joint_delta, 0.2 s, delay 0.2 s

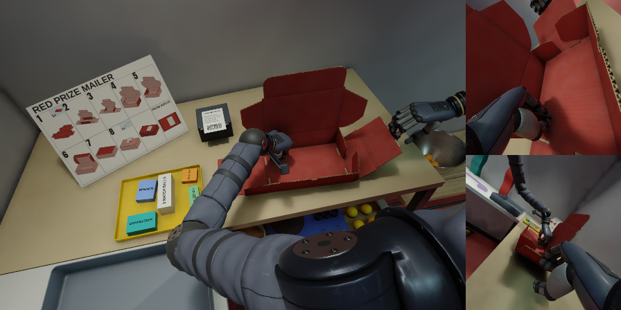R joints 10 49 -14 92 113 -68 -78, 460 -243 89, 11 47 -88, 20 85 48, 31, tips 15 23 124, 21 71 125, 4 68 124, -12 72 122, -27 73 110. L joints 42 33 -58 87 61 -47 -32, 573 92 18, 23 2 -97, -38 92 -7, 0, tips 15 -36 123, 21 -48 125, 6 -48 124, -12 -46 121, -25 -47 108. Torso joints 730. Base. Camera 7 307 739, 66 -8 -75, -26 -96 -13

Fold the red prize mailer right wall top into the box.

R539480466543458529575525t500486500i500515501m500522502r500513500l500514499 L495493492476505504485500t505469485i498519490m500506496r501503499l499499501 T499 B500500500
